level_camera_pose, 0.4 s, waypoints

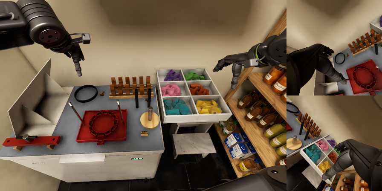R 297 311 368, 0 100 0, -25 0 97, 81, tips 13 -10 103, 18 89 104, 3 90 105, -11 90 102, -24 88 86. L -230 278 398, 0 100 0, 25 0 -97, 81, tips 13 10 103, 18 -89 104, 3 -90 105, -11 -90 102, -24 -88 86. Base. Head -14 48. Camera 727, 0 74 67, 100 0 0
R574578342500600500475500597081t500500500i500500500m500500500r500500500l500500500 L443569349500600500525500403081t500500500i500500500m500500500r500500500l500500500 B500500500 E500500

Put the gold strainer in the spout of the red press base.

L442569349500600500525500403081 B496429482
